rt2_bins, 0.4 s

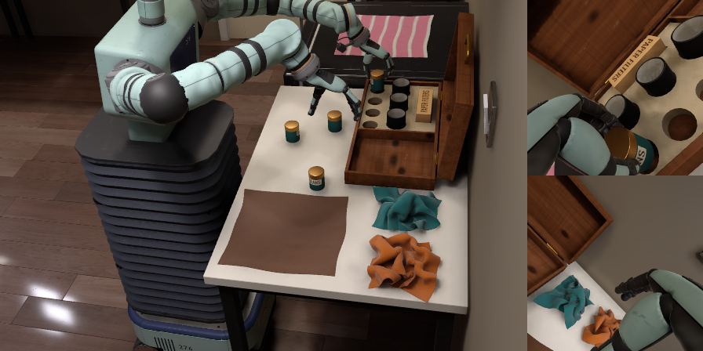R 524 -199 296, 0 0 -100, 100 0 0, 81, tips 13 -10 103, 18 89 104, 3 90 105. L 563 329 81, 0 0 -100, -100 -1 0, 34, tips 13 -15 105, 18 -61 105, 3 -62 105. Base. Camera 738 -1367 1087, -25 74 -62, 97 24 -10

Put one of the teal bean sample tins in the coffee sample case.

0 128 128 128 128 128 128 0 128 128 128 128 128 128 128 128 128 127 128 124 128 128 128 194 128 128 128 128 128 128 128 128 128 128 128 128
